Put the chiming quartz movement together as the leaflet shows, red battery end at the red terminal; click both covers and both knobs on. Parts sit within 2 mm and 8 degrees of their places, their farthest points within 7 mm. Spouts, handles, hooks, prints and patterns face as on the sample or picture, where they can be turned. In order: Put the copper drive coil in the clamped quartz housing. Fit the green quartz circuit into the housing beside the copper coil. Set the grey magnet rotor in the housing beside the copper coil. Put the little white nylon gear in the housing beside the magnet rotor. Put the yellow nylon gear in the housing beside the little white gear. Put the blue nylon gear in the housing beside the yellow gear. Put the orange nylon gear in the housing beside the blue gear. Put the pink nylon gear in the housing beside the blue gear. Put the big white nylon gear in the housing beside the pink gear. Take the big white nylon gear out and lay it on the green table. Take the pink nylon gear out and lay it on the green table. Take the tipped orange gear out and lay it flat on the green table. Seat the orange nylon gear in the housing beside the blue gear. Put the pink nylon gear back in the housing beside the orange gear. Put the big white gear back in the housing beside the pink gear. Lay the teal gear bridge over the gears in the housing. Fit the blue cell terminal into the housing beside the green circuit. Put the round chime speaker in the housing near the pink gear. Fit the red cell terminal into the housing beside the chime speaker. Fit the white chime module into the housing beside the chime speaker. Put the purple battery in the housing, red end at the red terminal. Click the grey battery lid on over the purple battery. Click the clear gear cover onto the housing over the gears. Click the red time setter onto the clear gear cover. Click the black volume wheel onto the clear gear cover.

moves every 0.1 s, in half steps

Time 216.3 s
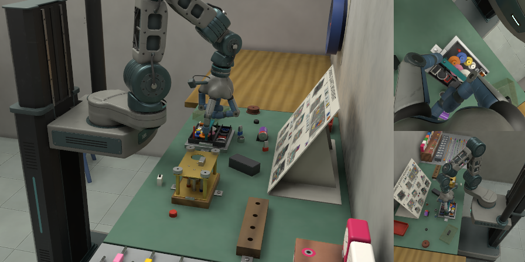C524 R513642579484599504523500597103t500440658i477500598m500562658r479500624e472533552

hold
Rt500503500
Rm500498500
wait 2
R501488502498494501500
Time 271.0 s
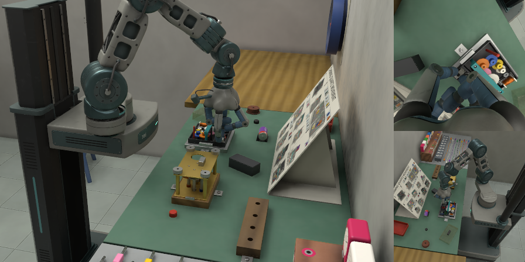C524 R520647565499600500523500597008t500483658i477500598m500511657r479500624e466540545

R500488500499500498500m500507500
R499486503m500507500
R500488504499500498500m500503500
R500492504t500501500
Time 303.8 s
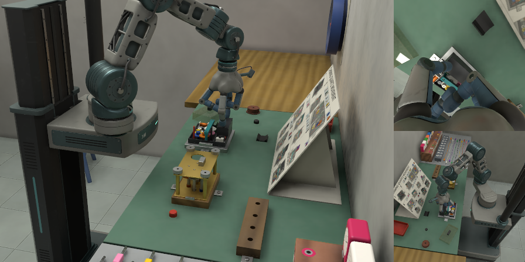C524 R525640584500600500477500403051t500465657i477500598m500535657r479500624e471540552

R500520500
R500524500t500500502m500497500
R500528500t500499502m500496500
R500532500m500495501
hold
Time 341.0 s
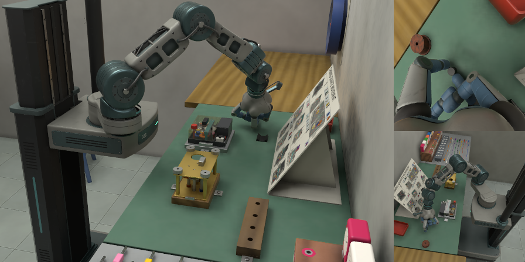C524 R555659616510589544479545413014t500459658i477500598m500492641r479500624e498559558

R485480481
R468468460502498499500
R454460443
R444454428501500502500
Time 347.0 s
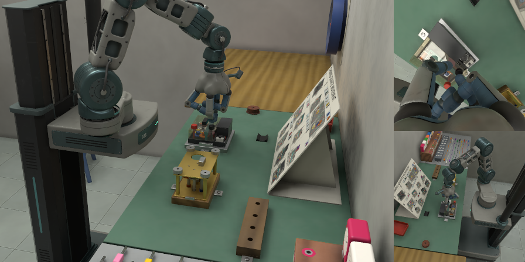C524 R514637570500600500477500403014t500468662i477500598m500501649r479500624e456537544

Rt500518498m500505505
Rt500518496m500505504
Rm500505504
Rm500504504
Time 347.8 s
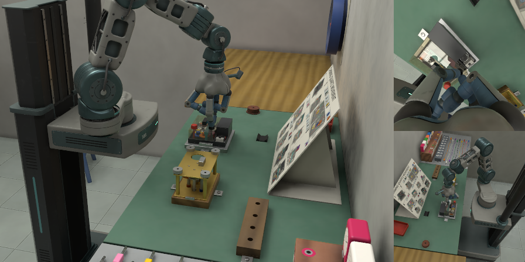C524 R514638570500600500477500403000t500490658i477500598m500509658r479500624e456537544

R500510500
R498510501
R500514500m500500499
R500518500500500500500t500500499
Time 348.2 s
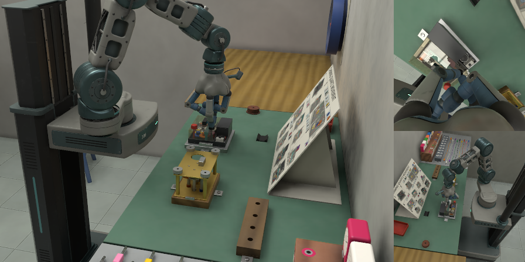C524 R514638570500600500477500403000t500491657i477500598m500510657r479500624e457537544

R499522498m500500499
R497524499t500499500
R497526499t500499501m500499501
R499528498
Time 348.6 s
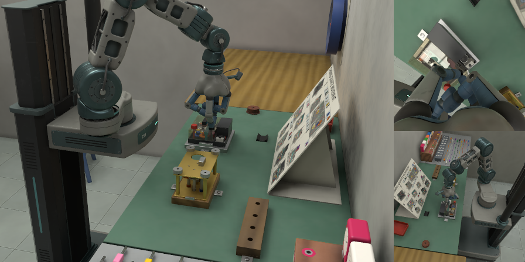C524 R514639570501600500477501403000t500491656i477500598m500510656r479500624e457537544

R499530498
Rt500500502
Rt500499503m500497501
Rm500494500
Rt500498503m500493499
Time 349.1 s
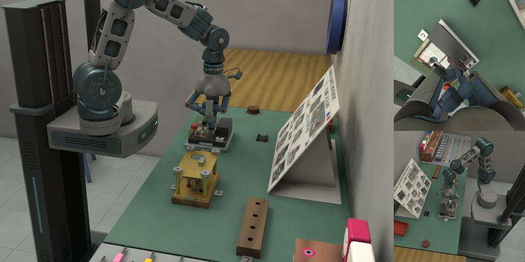C524 R514638570501600501477501403000t500491658i477500598m500510658r479500624e457537544

R499524498t500497503m500493499
R499510498t500496502
R497490504
R495464512t500499498m500502499
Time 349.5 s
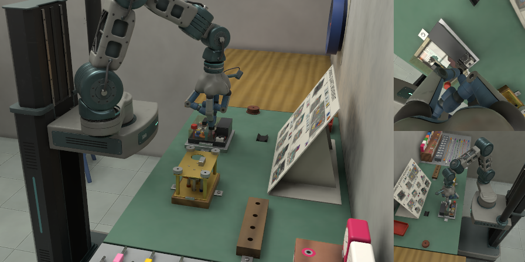C524 R514636571500600500477500403000t500488660i477500598m500506658r479500624e456537544

R494438531t500501497m500507501
R488430548t500502498m500504500
R488434560
R489444559m500498499
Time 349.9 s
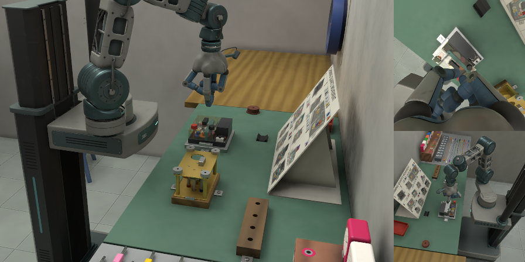C524 R511622581500600500477500403001t500490657i477500598m500511658r479500624e453535544

R490456547
R492468534
R494480522
R497492511
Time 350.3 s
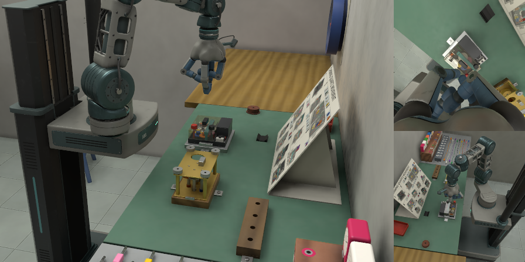C524 R510616587500600500477500403000t500490657i477500598m500510658r479500624e454535545

hold
hold
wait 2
Rt500490498m500507500
hold
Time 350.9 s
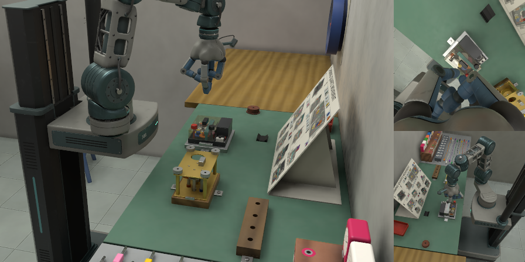C524 R510616587500600500477500403008t500485656i477500598m500513658r479500624e454535545

Rt500489498m500507500
Rt500484501m500507500
Rt500482502m500507500
Rt500481502m500507499
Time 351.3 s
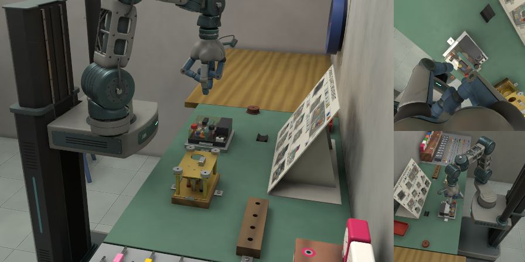C524 R510616587500600500477500403036t500466657i477500598m500521658r479500624e454535545

Rm500507499
Rm500507499
Rm500509500
Rm500510500
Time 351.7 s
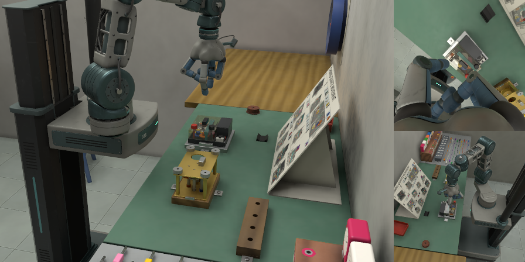C524 R510616587500600500477500403054t500457657i477500598m500530657r479500624e454535545

Rm500511501
Rm500512501
Rm500510501
hold
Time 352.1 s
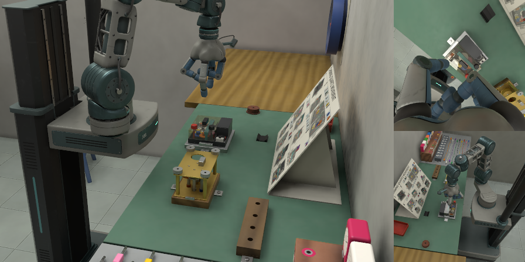C524 R510616587500600500477500403067t500457657i477500598m500543658r479500624e454535545

hold
hold
hold
hold
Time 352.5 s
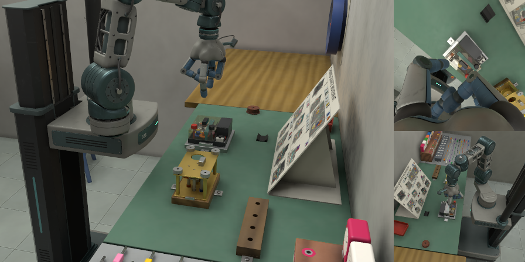C524 R510616587500600500477500403069t500457657i477500598m500545658r479500624e454535545

hold
hold
hold
hold
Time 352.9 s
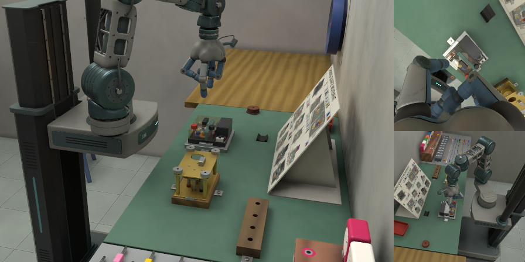C524 R510616587500600500477500403069t500457657i477500598m500545658r479500624e454535545

done
